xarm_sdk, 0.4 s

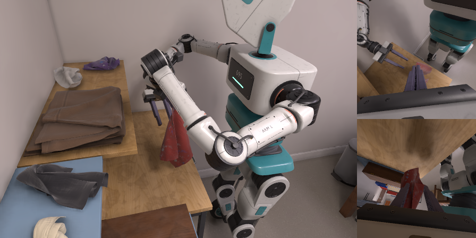R 414 -117 974, -18 77 -61, -95 -30 -10, 50. L 401 26 1144, -32 -48 -81, -72 68 -12, 2. Base. Camera 546 756 1575, -18 -81 -55, -98 20 3
right.set_servo_cartesian([414.2, -116.9, 973.8, -171.0, 51.8, -65.1])
right.set_gripper_position(332)
left.set_servo_cartesian([401.4, 26.3, 1144.2, -171.6, -34.7, -138.1])
left.set_gripper_position(13)
base.move(0.0, 0.0, 0.0)

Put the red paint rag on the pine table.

right.set_servo_cartesian([409.7, -104.1, 953.7, -173.8, 62.7, -64.6])
left.set_servo_cartesian([397.0, 28.8, 1137.2, -175.7, -33.4, -148.1])
left.set_gripper_position(0)
